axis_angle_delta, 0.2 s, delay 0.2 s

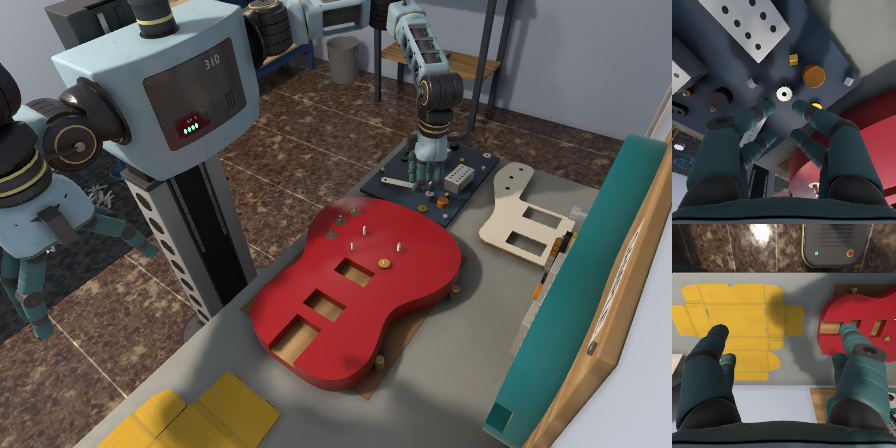R 354 -360 321, 0 0 -100, 0 100 0, 112, tips 19 -66 131, 19 66 131, -19 66 131, -19 -66 131. L 444 274 55, -7 -6 -100, 66 -75 0, 16, tips 19 16 131, 19 -17 131, -19 -16 131, -19 16 131. Base. Camera 777 -415 684, -47 53 -71, 80 60 -7

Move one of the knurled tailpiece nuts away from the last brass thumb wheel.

right position: 0.0 0.0 0.0; rotation: 0.98 0.19 -0.01 0.1; thumb: 0.0 0.0 0.0; index: 0.0 0.0 0.0; middle: 0.0 0.0 0.0; ring: 0.0 0.0 0.0
left position: 0.0 -0.1 -0.3; rotation: -0.29 -0.21 -0.93 0.1; gripper: 1.8; thumb: 0.0 0.2 0.0; index: 0.0 -0.1 0.0; middle: 0.0 -0.2 0.1; ring: 0.0 0.2 0.0
base: 0.0 0.0 0.0
